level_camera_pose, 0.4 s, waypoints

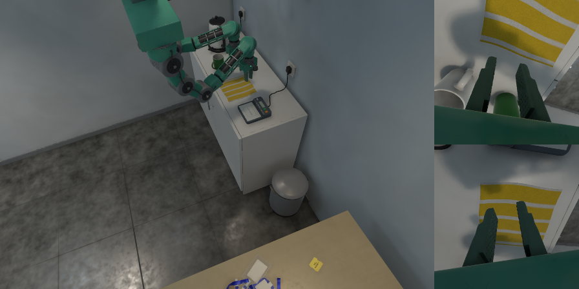R 95 1119 1293, 0 100 -8, -75 -5 -66, 29. L 25 1123 1468, 4 99 -10, -88 -1 -47, 30. Base. Camera 2047, -8 81 58, 100 9 0
R524780573500600492425495434029 L506781617504599490412499453030 B500500500

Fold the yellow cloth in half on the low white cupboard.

R524791576500600500408500462029 L508790617500600500408500461030
